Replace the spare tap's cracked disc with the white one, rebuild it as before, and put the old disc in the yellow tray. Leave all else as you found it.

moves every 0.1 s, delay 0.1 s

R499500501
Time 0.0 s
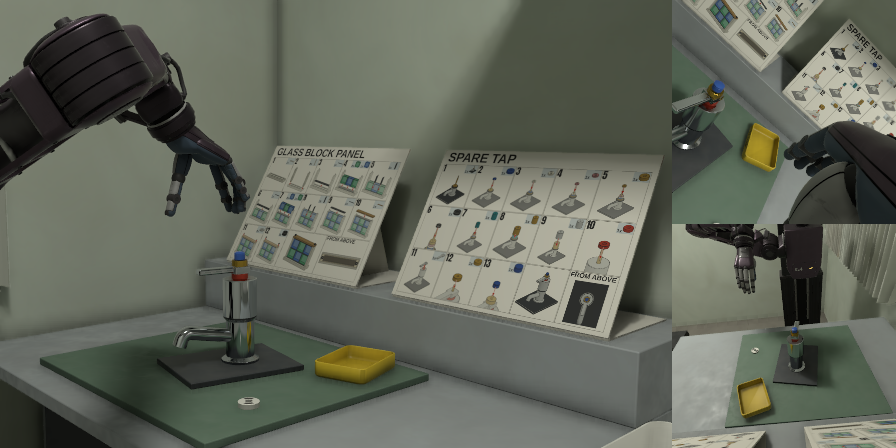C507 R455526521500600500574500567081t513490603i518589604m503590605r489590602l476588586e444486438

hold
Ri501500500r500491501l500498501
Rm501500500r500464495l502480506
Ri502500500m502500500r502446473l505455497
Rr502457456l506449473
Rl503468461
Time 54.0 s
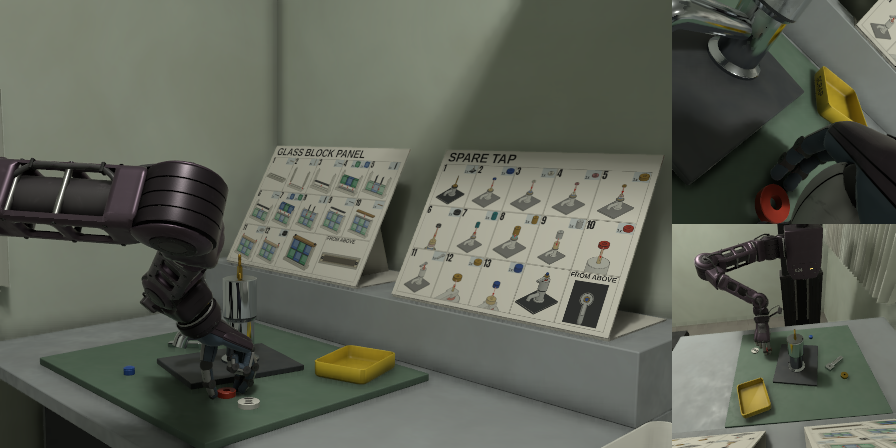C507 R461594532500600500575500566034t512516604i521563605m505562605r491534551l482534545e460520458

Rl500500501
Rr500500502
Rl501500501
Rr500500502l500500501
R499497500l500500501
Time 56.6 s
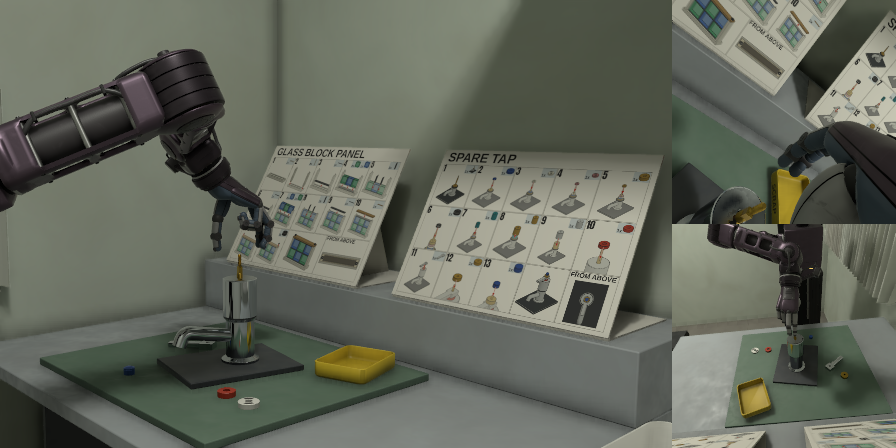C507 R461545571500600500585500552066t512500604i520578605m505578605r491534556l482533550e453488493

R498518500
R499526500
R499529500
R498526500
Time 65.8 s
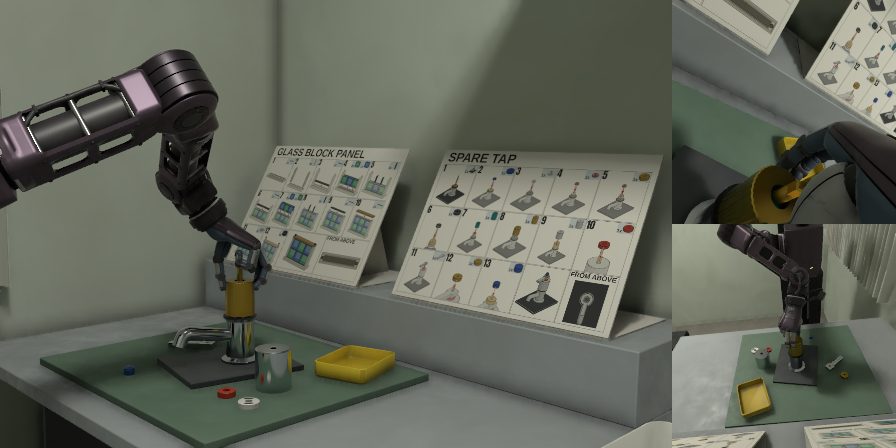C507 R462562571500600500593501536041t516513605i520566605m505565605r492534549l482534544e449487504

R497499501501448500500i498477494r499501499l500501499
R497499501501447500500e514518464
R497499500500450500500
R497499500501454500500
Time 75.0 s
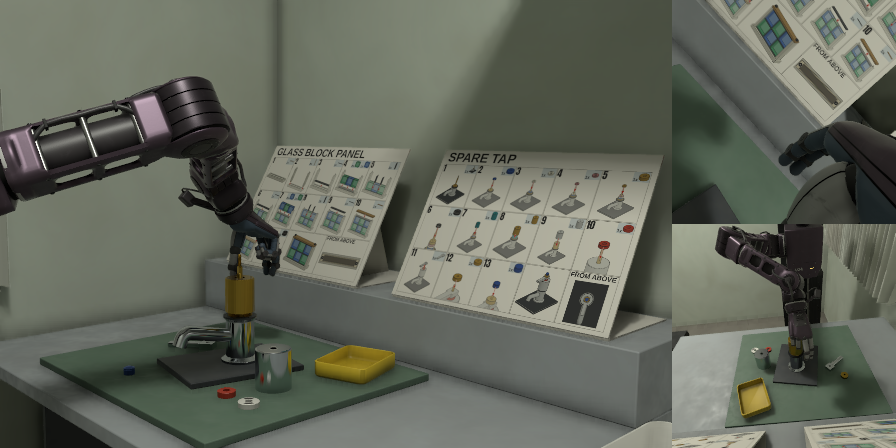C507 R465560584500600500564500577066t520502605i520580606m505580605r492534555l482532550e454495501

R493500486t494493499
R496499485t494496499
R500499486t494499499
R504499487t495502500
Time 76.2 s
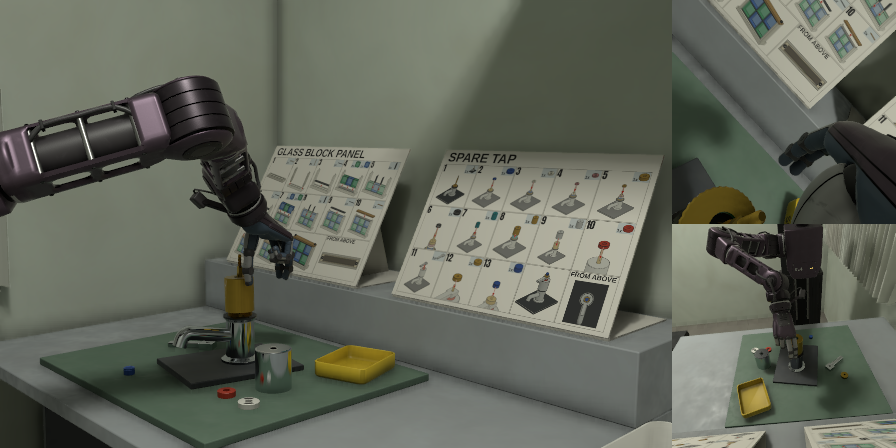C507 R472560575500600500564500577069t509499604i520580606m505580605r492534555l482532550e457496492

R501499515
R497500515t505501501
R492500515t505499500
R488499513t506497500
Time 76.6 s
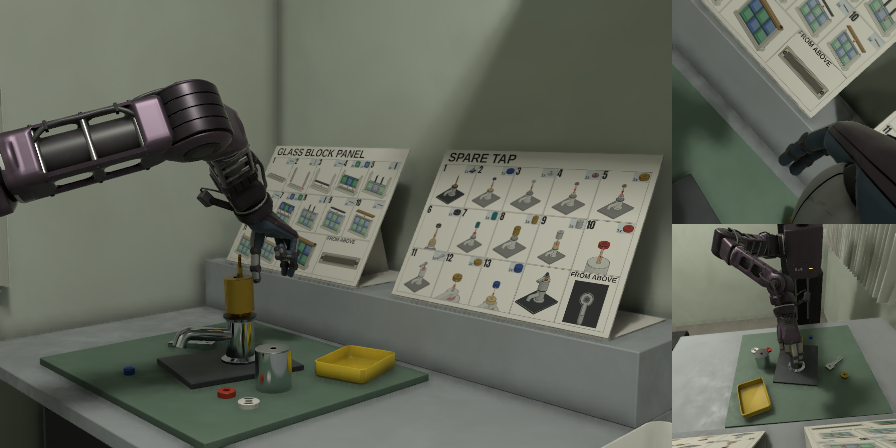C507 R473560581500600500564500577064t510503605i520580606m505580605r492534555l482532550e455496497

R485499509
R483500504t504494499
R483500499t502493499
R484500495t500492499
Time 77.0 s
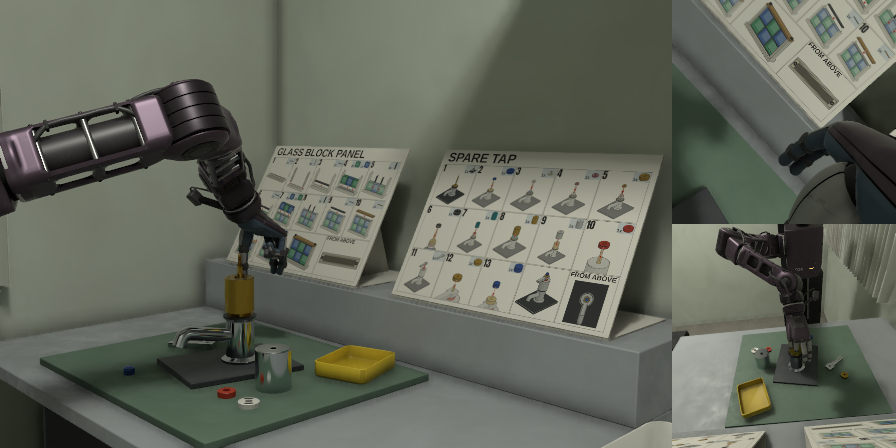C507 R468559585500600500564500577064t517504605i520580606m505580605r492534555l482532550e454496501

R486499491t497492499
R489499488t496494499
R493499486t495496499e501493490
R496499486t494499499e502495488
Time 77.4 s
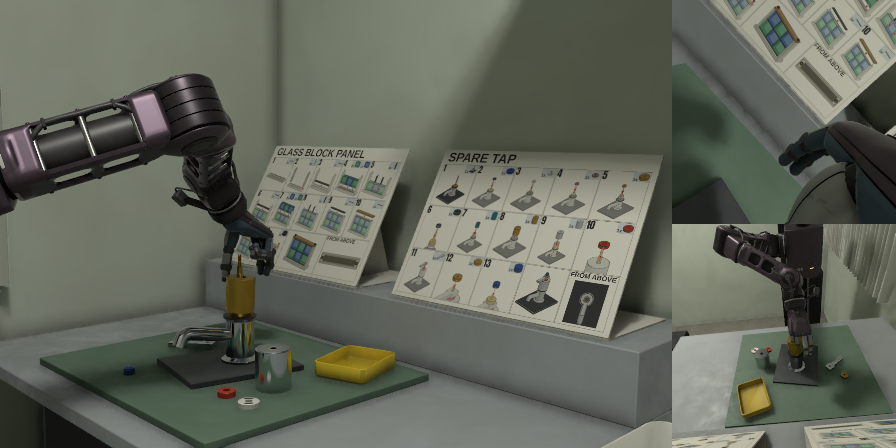C507 R463560581500600500564500577072t517496604i520580606m505580605r492534555l482532550e454495499

R500499486t494501500e503497487
R504500487t495503500
R508499489
R510499492t498505501
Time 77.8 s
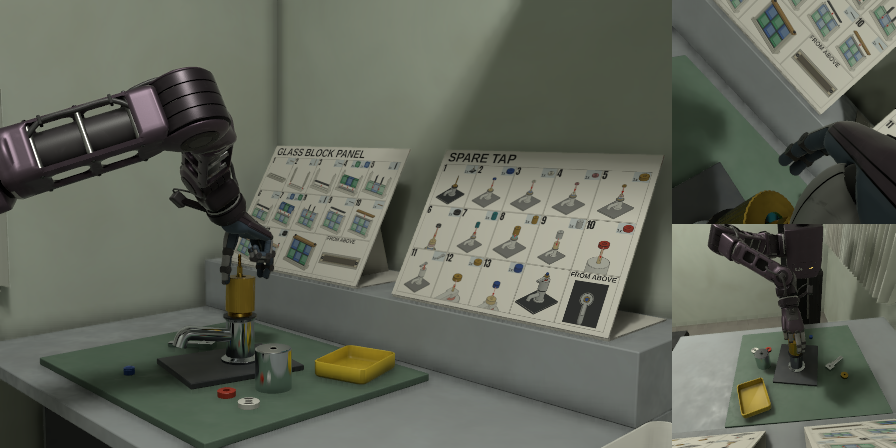C507 R464560575500600500564500577073t512495604i520580606m505580605r492534555l482532550e455493494

R512499495
R513500499t500505501
R514499504t501505501
R512499508t502505501
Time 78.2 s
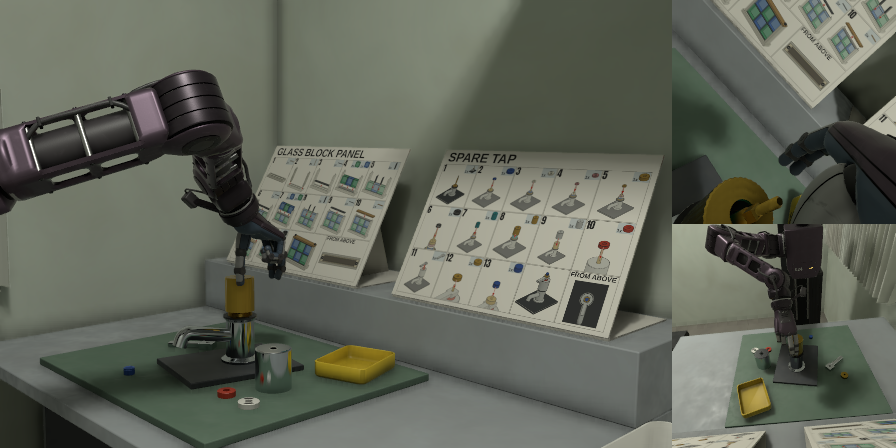C507 R470559573500600500564500577071t510497604i520580606m505580605r492534555l482532550e456494491

R509500511t503504501
R505500514
R501499515t504502500
R497499516t504501500
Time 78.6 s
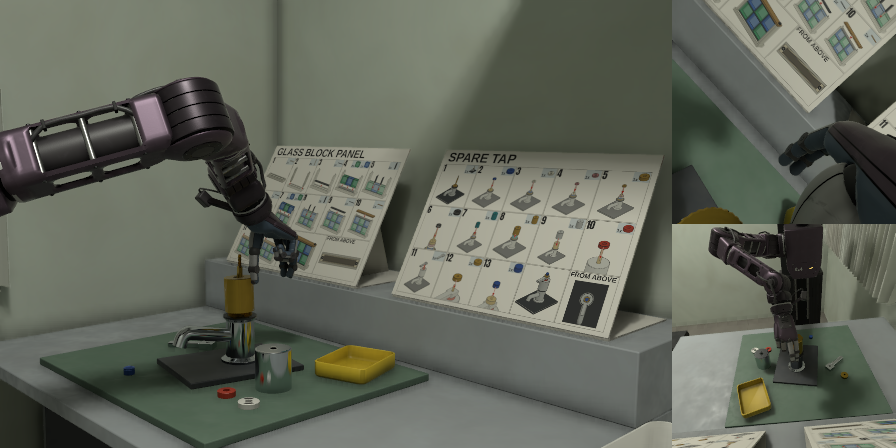C507 R474559578500600500564500577066t510501605i520580606m505580605r492534555l482532550e456496494

R492499515t505499500
R488500512t505497500
R485500508t505495500e495495509
R483500504t504494499
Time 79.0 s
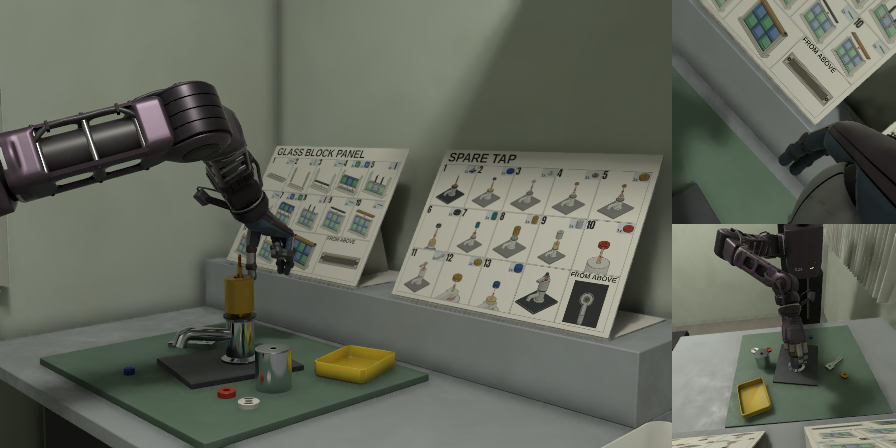C507 R471559584500600500564500577063t513505605i520580606m505580605r492534555l482532550e455497500

R483499500t502492499
R484500495t500491499
R486500491t497492499
R489500488t496494499
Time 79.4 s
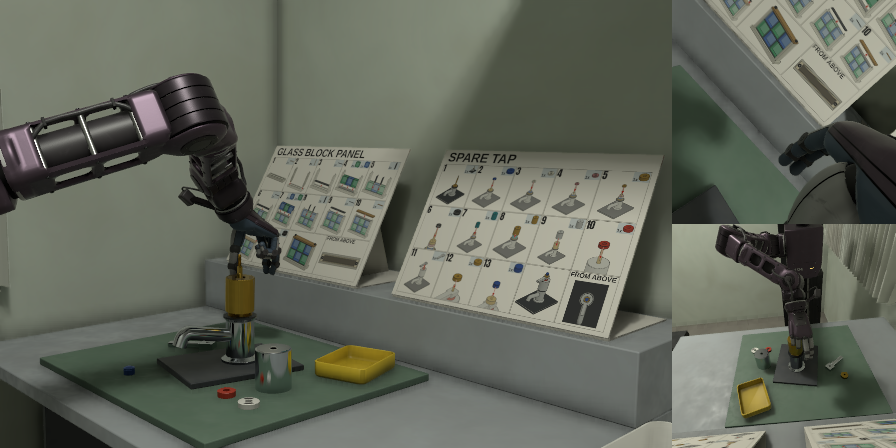C507 R465559584500600500564500577068t518500605i520580606m505580605r492534555l482532550e453494501

R492499486t495496499
R497499486t494498499
R500499486t494500500
R504499487t495502500
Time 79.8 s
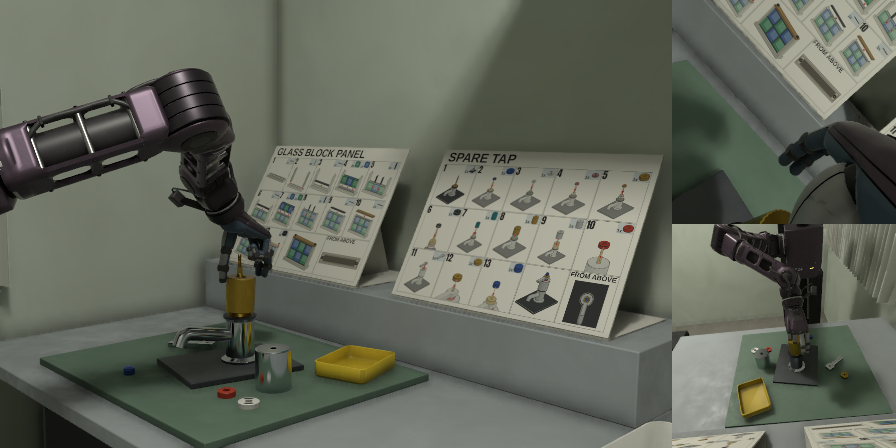C507 R463559578500600500564500577074t515494603i520580606m505580605r492534555l482532550e454493497

R507499488t496504501
R510500491t498505501
R512500495t499505501
R511499498t500505501
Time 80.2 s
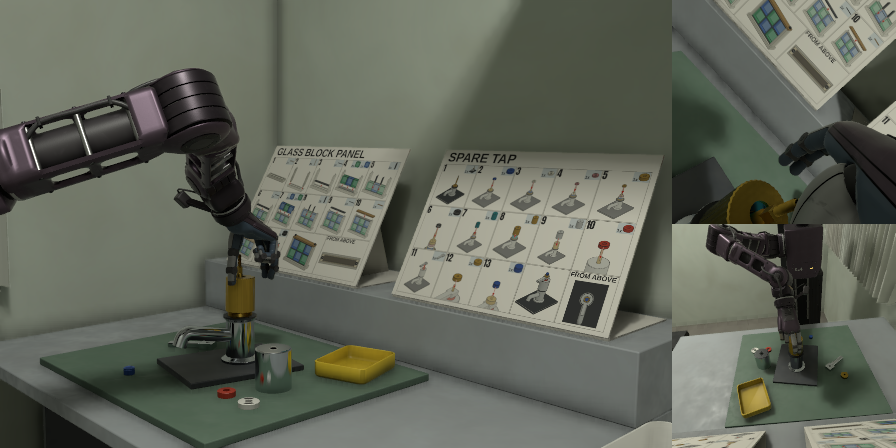C507 R466559573500600500564500577072t510496604i520580606m505580605r492534555l482532550e456493491

Rt501505501
hold
Rt502503500
R499500501t503503500
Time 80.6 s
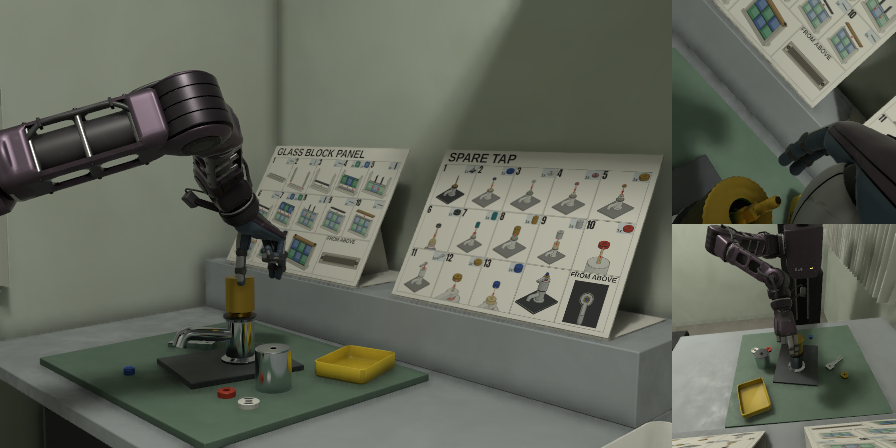C507 R469559573500600500564500577069t510499604i520580606m505580605r492534555l482532550e456494490

R499500501
R498500498t504503500
R497500492t504503501e500496493
R491501491t502502501i500496500m500495500
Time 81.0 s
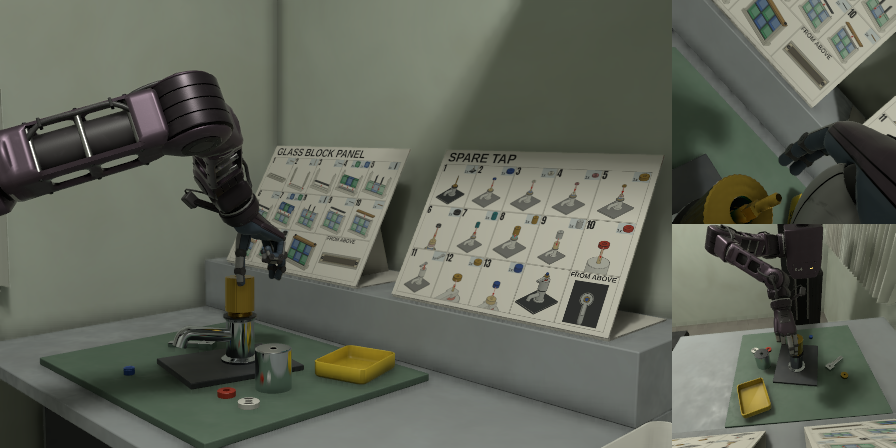C507 R469560572500600500564500577068t511500604i520580606m505580605r492534555l482532550e456494490

R479501496t501500500
R475502502t500499500i500496500m500495500
R484502503t500501500i500501500m500499500
R494502501t500510500i500497500m500496500r500500499l500501499
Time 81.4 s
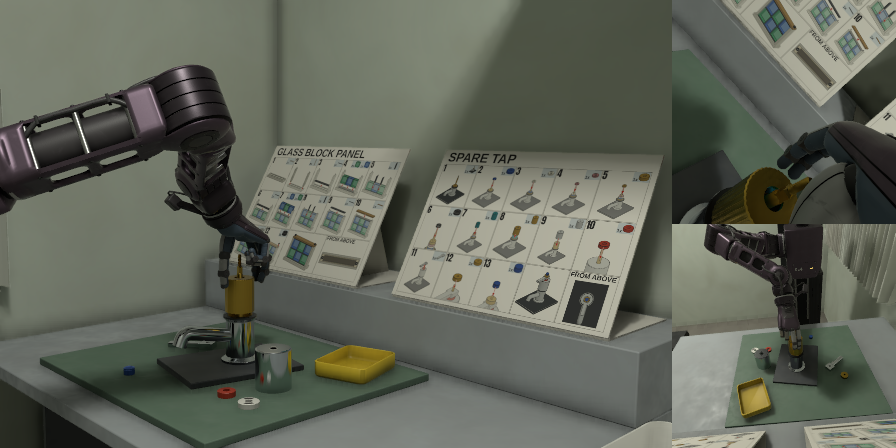C507 R462560571500600500564500577063t513501605i520576606m505575605r492534555l482532550e456493490

Rt500504500i500496500m500495500r500499500l501500500
R499501500t500504500i500497500m500495500r500500501
Rt499503500i500496500m500495500r500500501
R499500500i500496500m500495500
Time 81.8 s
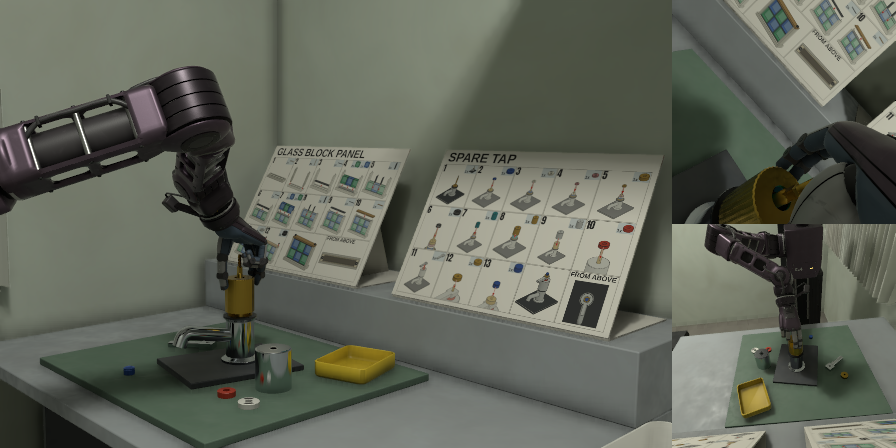C507 R461561571500600500564500577053t513506605i520573606m505570605r492533556l482533550e456493490

Rt500503500m500495500
Rt500503500i500496500m500495500
Rt500504500i500496500m500501500
Rt500499500i500495500m500501500
Ri500498500
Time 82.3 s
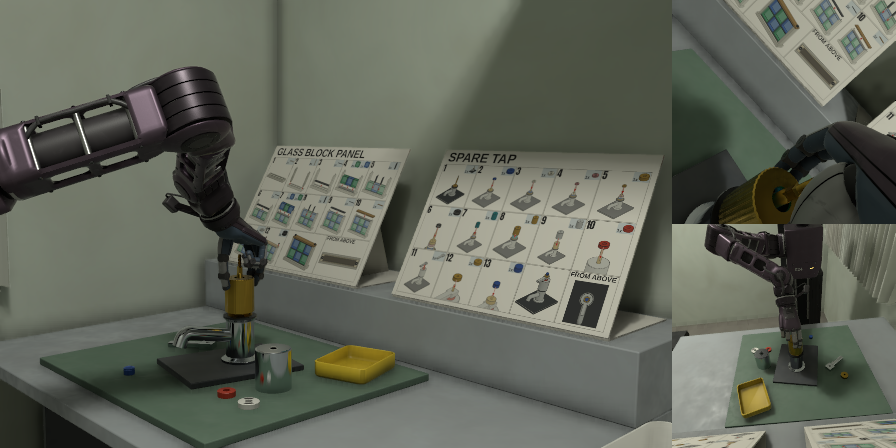C507 R462561571500600500564500577045t513509605i519567606m505566605r492534556l483532550e456493490

Rt501510499i500495499m500494499r500500499
Rt501521496i499490498m500489497r500500497l500500498
Rt502528493i499486497m500486496
Rt502527494l501500498
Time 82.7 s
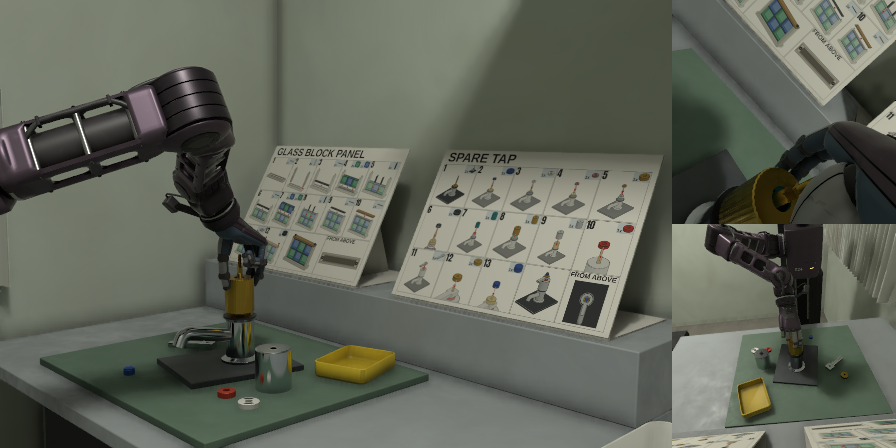C507 R462561571500600500564500577042t513511604i520566605m505565605r492534554l482533549e456493490

Rt502527493i499485497m499485496r500500498l501500498
Rr500500498
R498498500r500500498l500500498
hold
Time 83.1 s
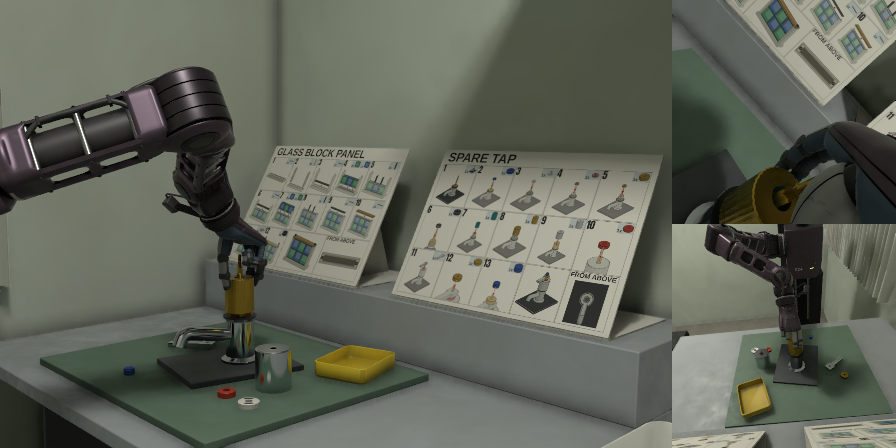C507 R462561571500600500564500577042t513511604i520565605m505565605r492533552l483533547e456493490

Rr500500498l500500498
hold
hold
R498498500500498500500r500501498l500501499
R498496500500496500500
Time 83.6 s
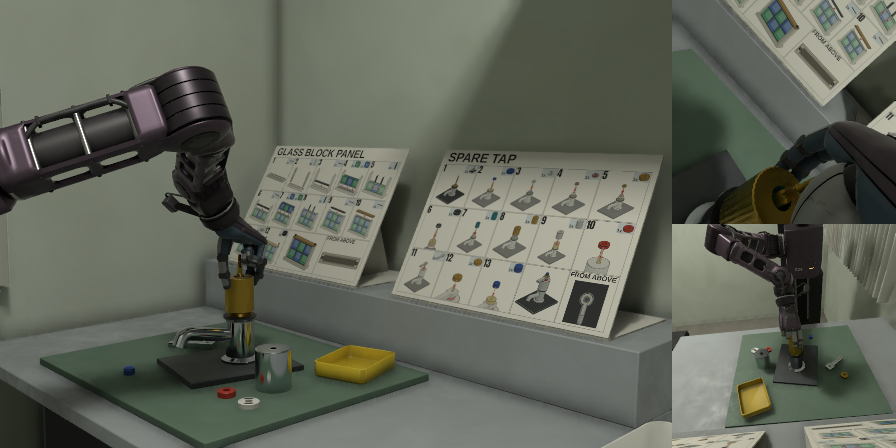C507 R461561571500600500564500577041t513512604i520565605m505565605r492533550l482533544e456493490

R499494500500495500500
R499493500500496500500
R498495501
R498497501500499500500m500486496r499501499l500501499
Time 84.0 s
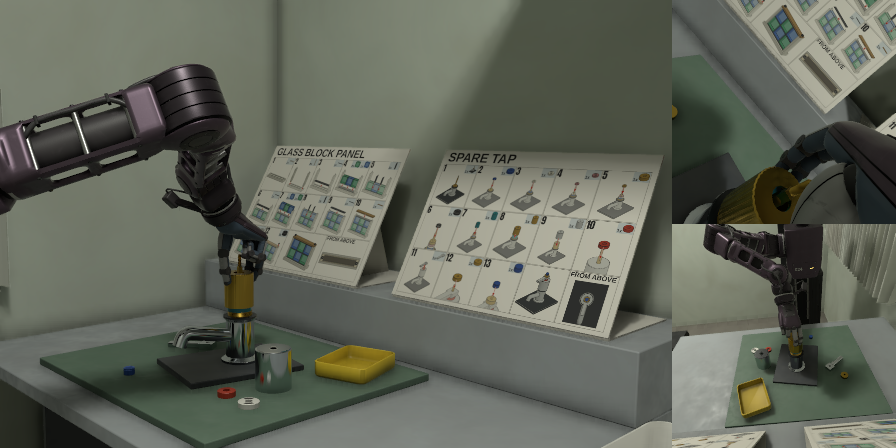C507 R461559571500600500559500581041t513511604i520565605m505565605r492534548l482534544e456492489

hold
hold
R499498500
R499496500t501525495i498486498m500487497r500501499
R499491500t501524495i498487498
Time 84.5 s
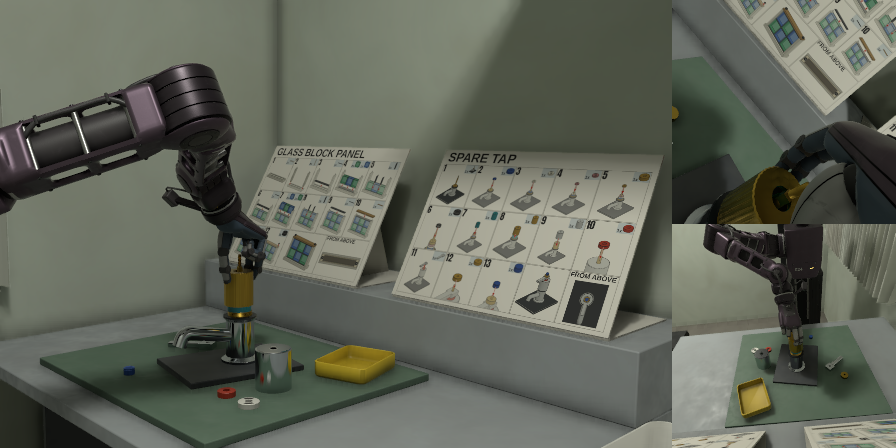C507 R461558571500600500558500581042t513511604i520565605m505565605r491535547l482535543e456492488

R498486500m500488497
R498481500t501523496e496488497
R498477500i499488498
R499472500
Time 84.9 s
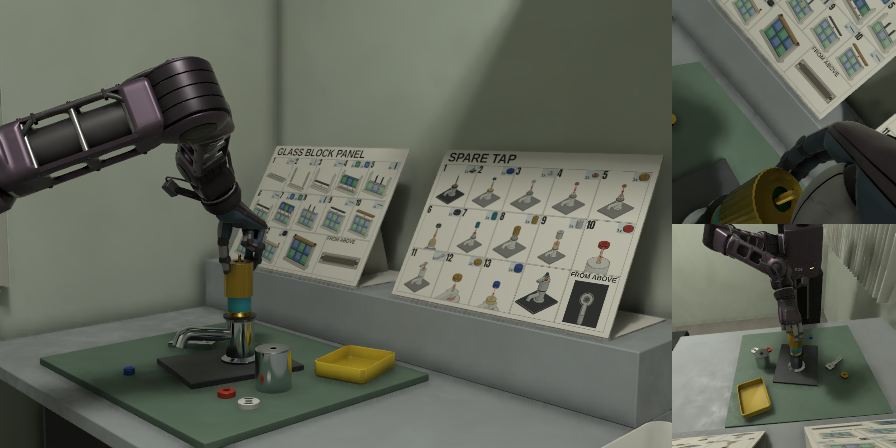C507 R461553571500600500558500581042t512511604i519565605m505564605r491536547l482535543e455489488

R499468500m500489497
R499466500
R499468500
R504475502500501500500
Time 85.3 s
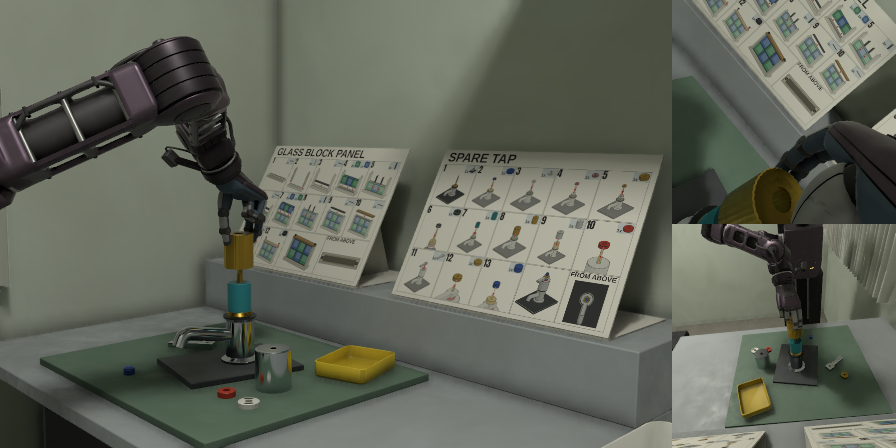C507 R461541571500600500558500581042t512511605i519565605m505564605r491536547l482535543e453484486

R511485505500502500500e496494504
R521501509500505500500
R530515512500508499500
R534527513500510499500
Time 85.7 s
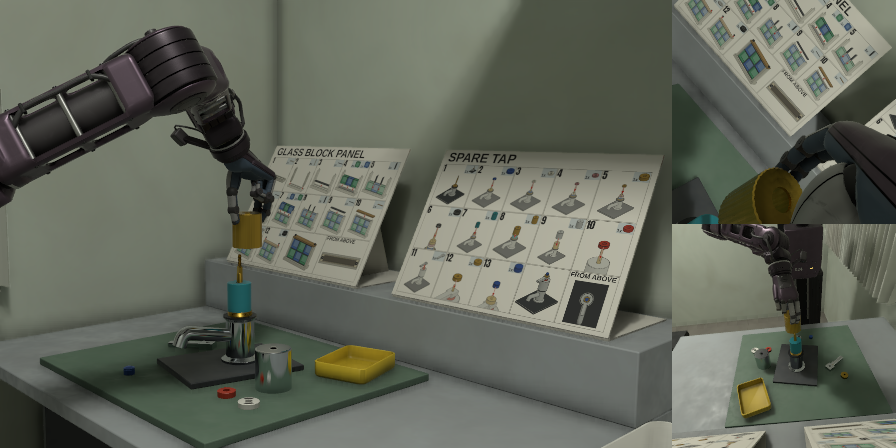C507 R466535573500600500561500579042t512511605i519565605m505564605r491536547l482535543e452482487

R534534513500510500500
R533539512500511500500
R530541511500511499500
R527543510500511499500e500525525
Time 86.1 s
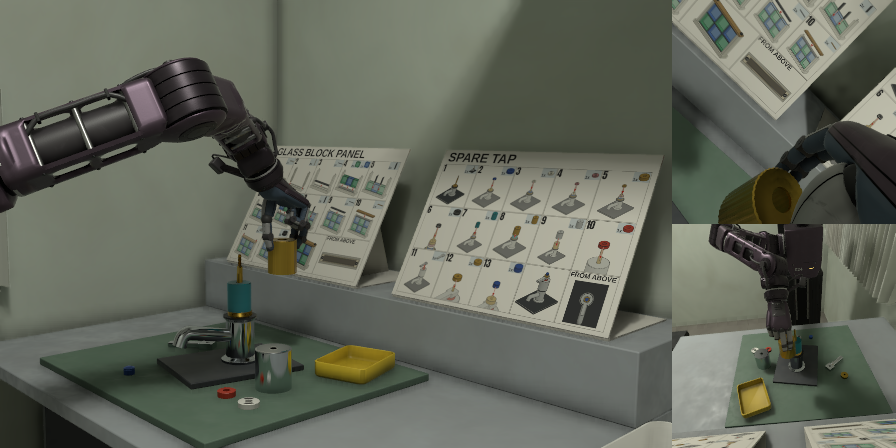C507 R481548578499600500572501569042t512511605i519565605m505564605r491536547l482535543e454491496

R524544510501511499500e499528525
R521547508501511499500e500536523
R517548506500510499500t503523496i499489498e499540520
R511544504500507499500
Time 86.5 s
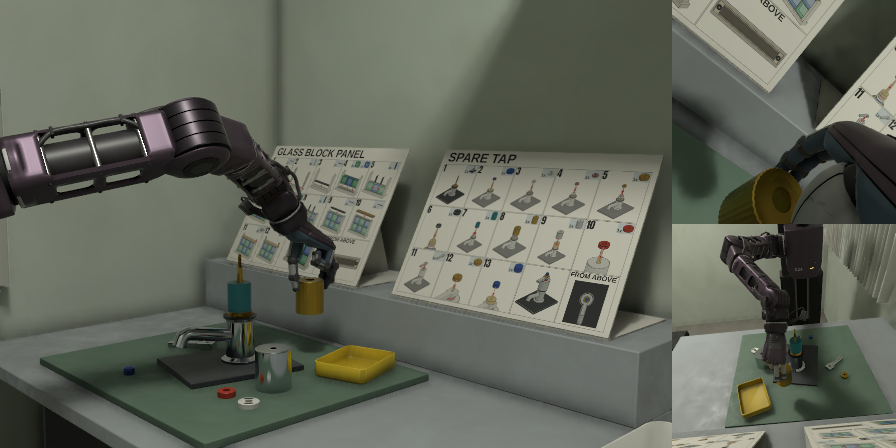C507 R492567583499600500582500557042t512511605i519565605m505564605r491536547l482535543e454504506

R505537503
R501526501
R499516500t501517498i499491499m500492498
R498507500t500506500i500497500m500497500
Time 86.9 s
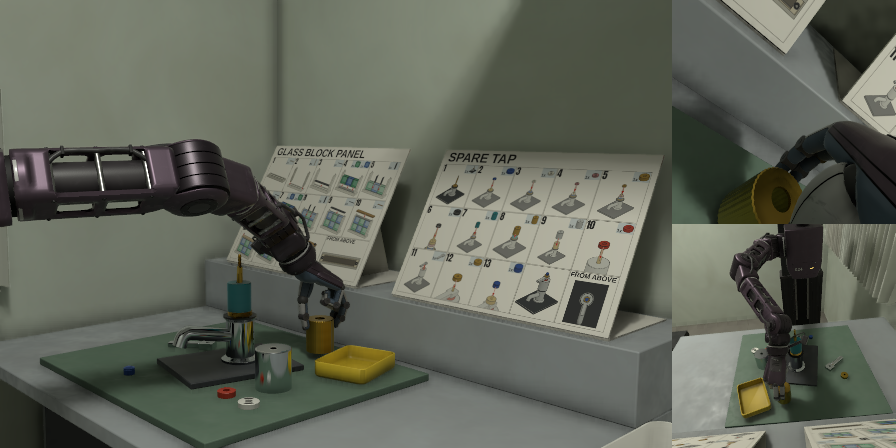C507 R495582584500600500585500552042t513511605i520565605m505564605r491536547l482535543e453516511

R498503500t500499500i500501500m500501500
Rt500497500i500503500m500503500
Rt500496500i500505500m500505500
Rt500494500i500508500m500509500r500500503l500500502
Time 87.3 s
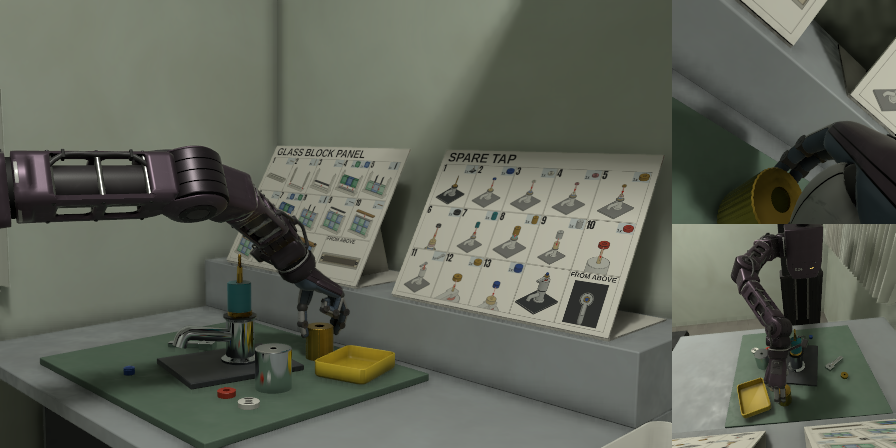C507 R495585584500600500585500552046t513508605i520567606m505566606r491536547l482535543e453517512

Rt500497500i500506500m500507500r500499503l500499502
R499498500i500503500m500504500r500498506l500498505
R499492500t500501500r500500504l500499503
R499484500t500503500i500497500m500496500r500499505l501499505
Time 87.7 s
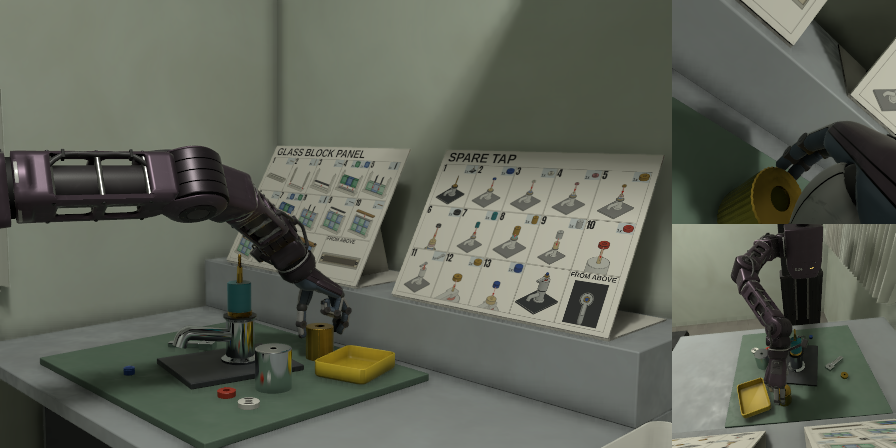C507 R495585584500600500585500552058t513504605i520574606m505574606r492534550l482533545e453517512

R497473499t500503500
R495461499t500499500i500501500m500499500e502476493
R490453497t500506500i500498500m500497499l500501500e501468490
R485447495t500502500i500499500m500500499e500464486
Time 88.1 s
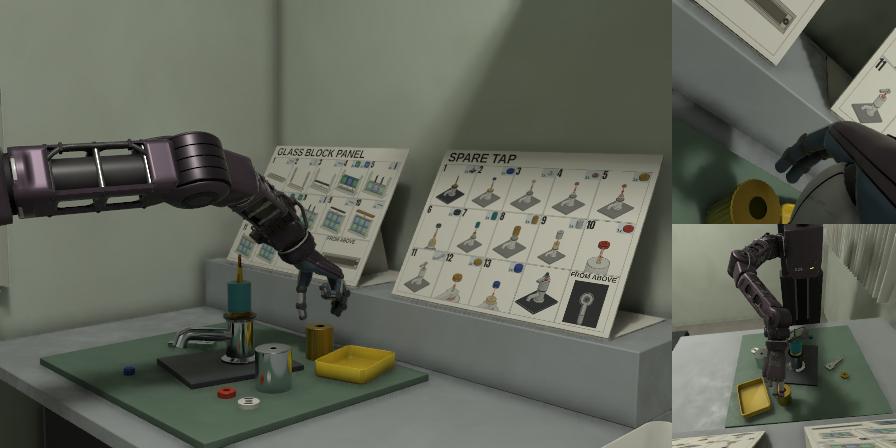C507 R495574584500600500585500552053t513506605i520572606m505571606r492534555l482532550e454511509

R477447492t500505500i500497500m500496500e500465482
R470451489t500499500i500501500m500500501e498465480
R462459486i500500499m500501501l500499501e497466479
R456467485m500502500e496470480
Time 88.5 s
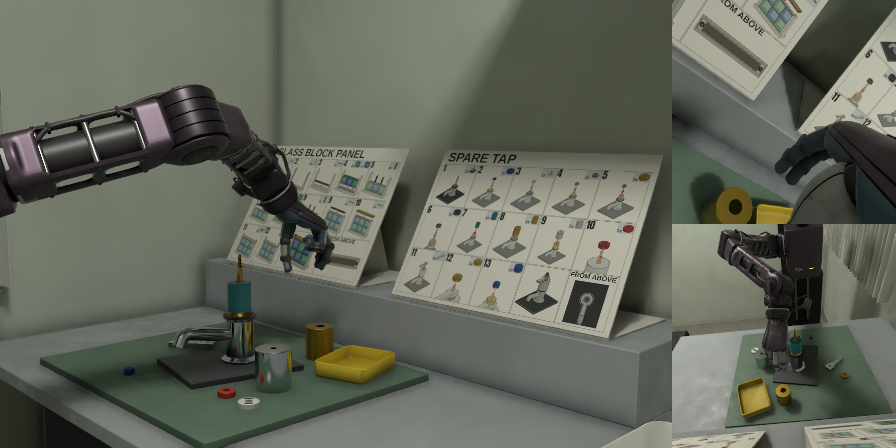C507 R486553580501600500585499552048t513510605i520570606m505569605r492533555l482533550e453496502

R452477484i500499500e495475482
R452488483e495481485
R462500486e497489490
R475508492
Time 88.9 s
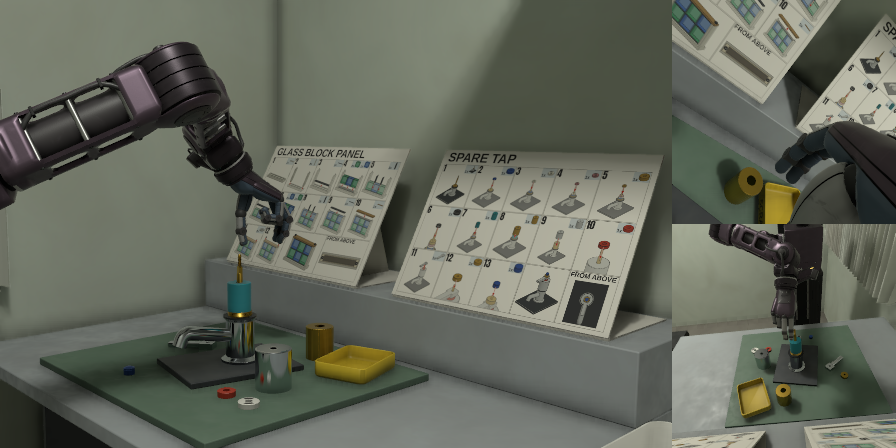C507 R468543573501600500585499552050t513508605i520570605m505570605r492533555l482532550e451485494

R487508497
hold
hold
hold
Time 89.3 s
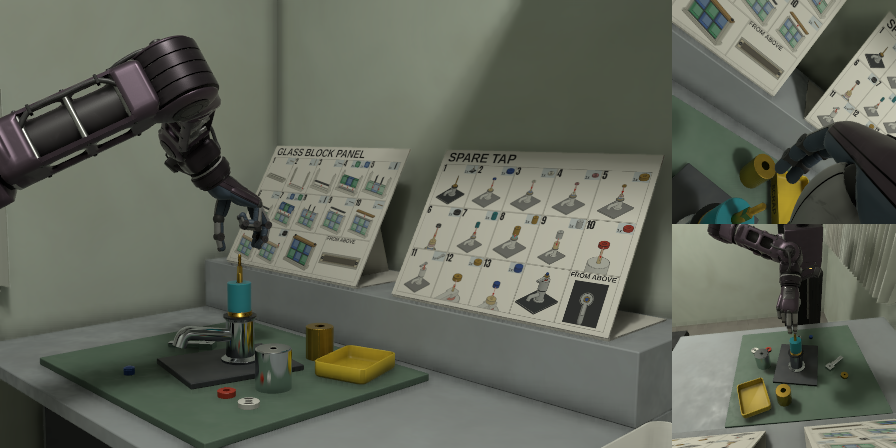C507 R461545571500600500585500552050t513508605i520570605m505570605r492533555l482532550e451484493

R498510500
R498521500
R499529500
R499531500
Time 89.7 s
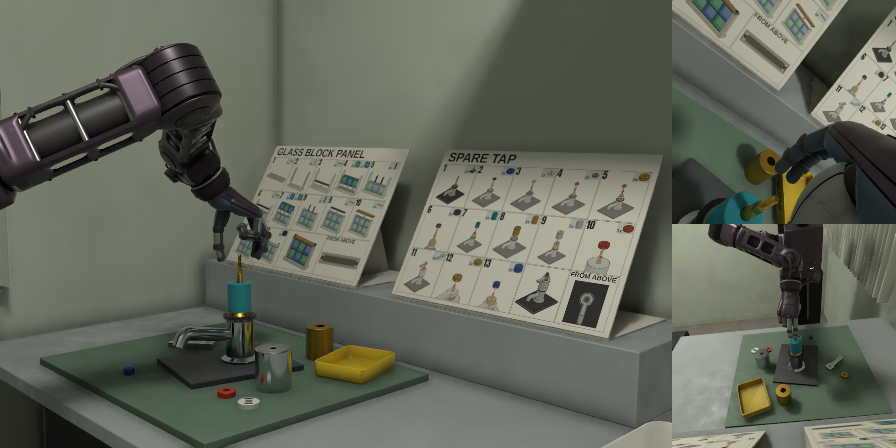C507 R461551571500600500585500552050t513508605i520570605m505570605r492533555l482532550e452486494

R499529500
R498524500t500503500i500495500m500495500e503511506
R498514500e501505504
R498506500i500495500m500495500
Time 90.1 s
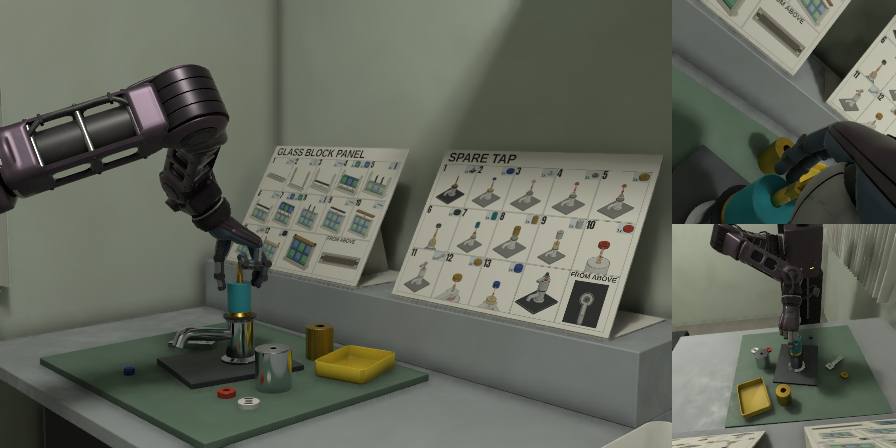C507 R461562571500600500585500552046t513509605i520567605m505568606r492533555l482532550e454492497

R499501500t500503500i500495500m500495500
Rt500504500i500495500m500494500
Ri500499500m500495500
Rt499505500i500501500m500499500
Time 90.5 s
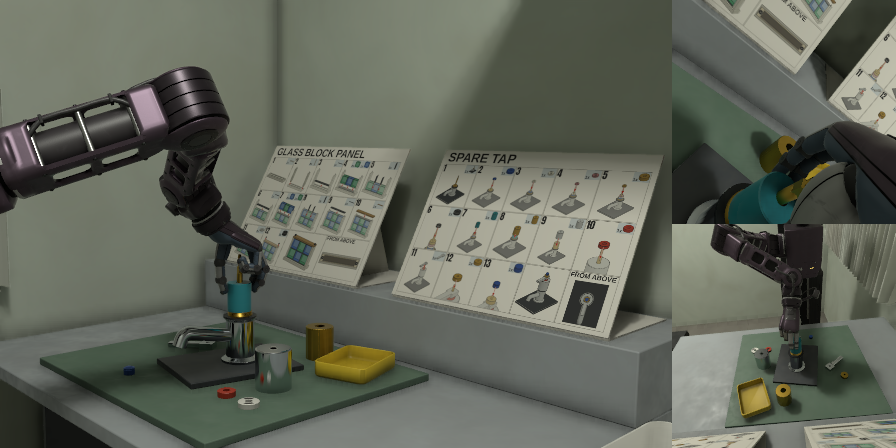C507 R461563571500600500585500552038t513513605i520563606m505562606r492533555l482532550e454493497

Rt500503499i500498499m500498499
Rt500508498i500494499m500495498r500500499l501501499
Rm500493498r500500497l501500498
Rt501509498i499494499l501500498
Rt501510498l501500498
Rr500500498l501500498
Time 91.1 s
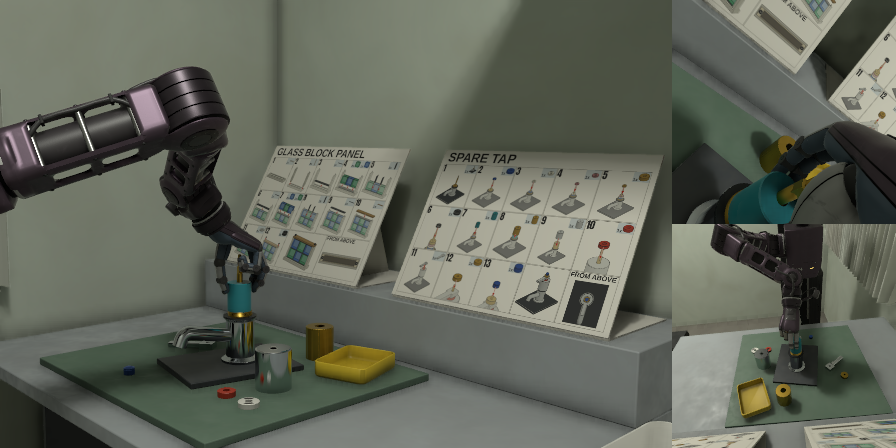C507 R461563571500600500585500552035t513515604i520562605m506561605r492533553l482533548e454493497

Rt500511498i499494499m500494498r500500498
Rm500493498r500500498l500500498
R498498500r500500498l500500498
R498496500t501512498r500500498
R498491500i500493499r500501498l500500498
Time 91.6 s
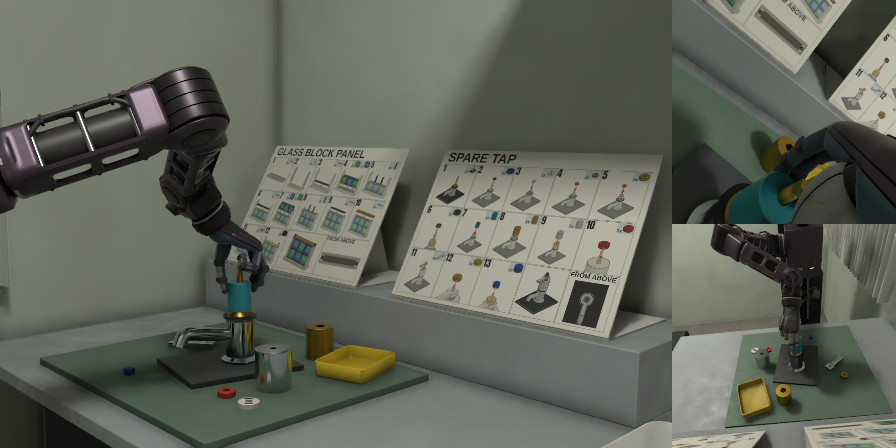C507 R461563571500600500585500552035t513515604i520562605m506561605r492533550l482533546e454493497

R498486500
R498484500
R499484500r500501499l500501499
R499482500
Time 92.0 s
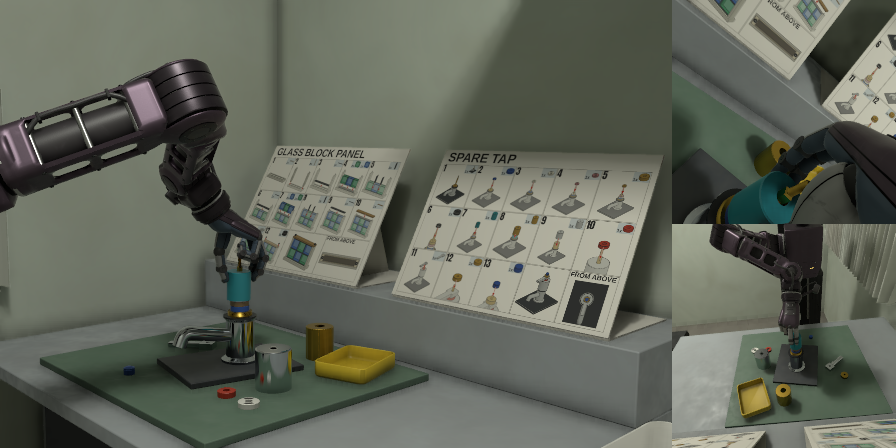C507 R461558571500600500585500552035t513515604i521562605m506561605r492534549l482533544e454490496

R498480500t501513498
R498475500m499492498r499501499l500501499e495486495
R499469500e494484494
R499467500t501514498e494485494
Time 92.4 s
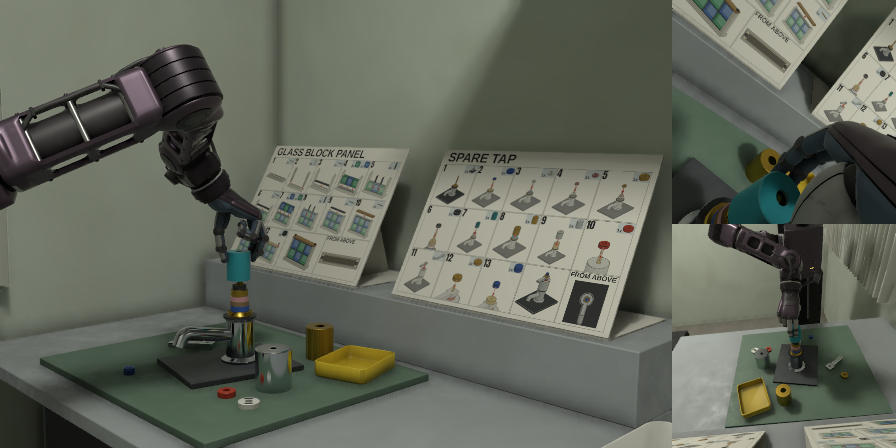C507 R461549571500600500585500552035t513515604i521562605m505561605r491535547l482534543e452486494

R499468501i499493499r500501499l500501500e494487496
R498475506t501515498e494490502
R498485514e494495511
R498502525e495503523
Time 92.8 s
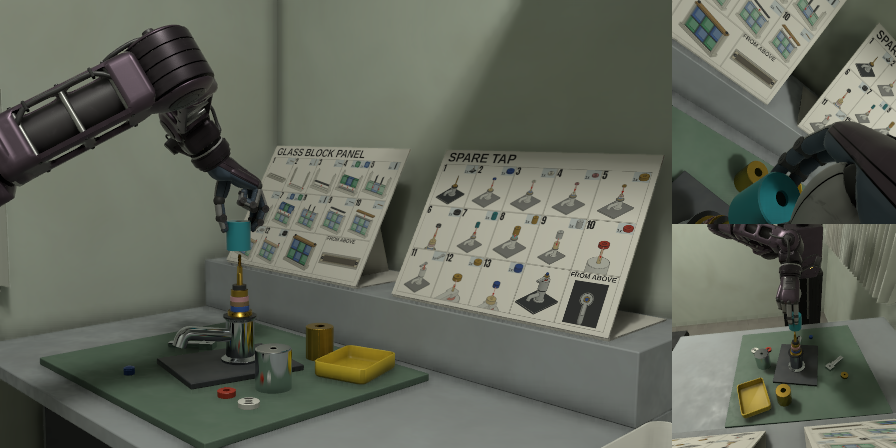C507 R461537572500600500585500552034t513515605i520562605m505561605r491536547l481535543e450481493

R497516533e495511533
R497528537e494518537
R497534537e493523538
R497538535e493527536
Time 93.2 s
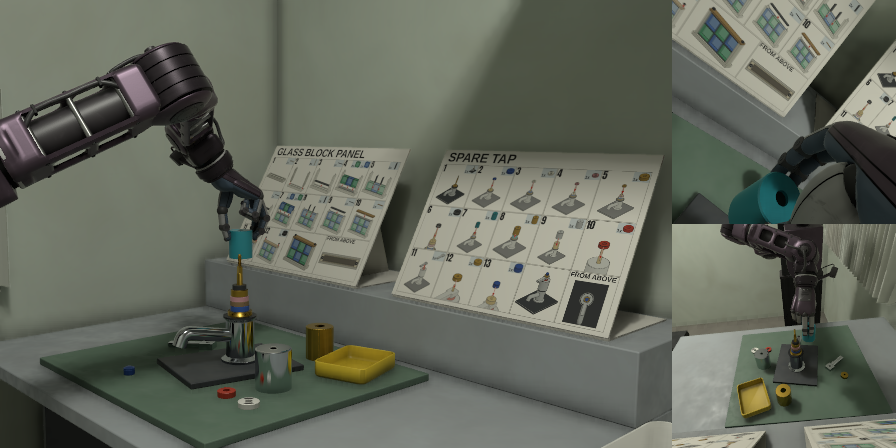C507 R460545586500600499585500552034t513515605i520562605m505561605r491536547l481535543e447484505

R497540532e495534533
R497543529e495539530
R497545526
R497547522501500500500
